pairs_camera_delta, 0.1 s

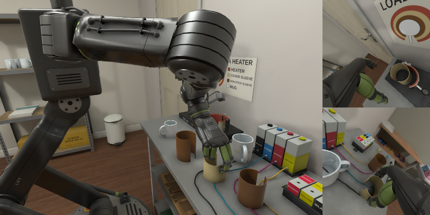R 164 163 540, 5 94 33, 40 28 -87, 63, tips 15 8 124, 24 86 125, 6 85 125, -9 40 61, -21 40 55. L 126 -111 914, 5 94 33, -8 33 -94, 93, tips 15 7 124, 24 -101 125, 6 -101 125, -10 -40 66, -21 -39 59. Base. Camera 394, -5 -94 -32

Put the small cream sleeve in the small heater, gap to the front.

R: position x=+0 y=-6 z=-3 grip=-14 thumb thumb_x=+0 thumb_y=+7 thumb_z=+0 index index_x=-1 index_y=-2 index_z=+0 middle middle_x=+0 middle_y=-4 middle_z=+0 ring ring_x=+0 ring_y=+0 ring_z=-2 little little_x=+0 little_y=+1 little_z=-1 | L: grip=+1 thumb thumb_x=+0 thumb_y=+1 thumb_z=+0 index index_x=+0 index_y=+0 index_z=+0 middle middle_x=+0 middle_y=-1 middle_z=+0 ring ring_x=+0 ring_y=+0 ring_z=+0 little little_x=+1 little_y=+0 little_z=+0 | base forward=+0 left=+0 turn_left=+0.0
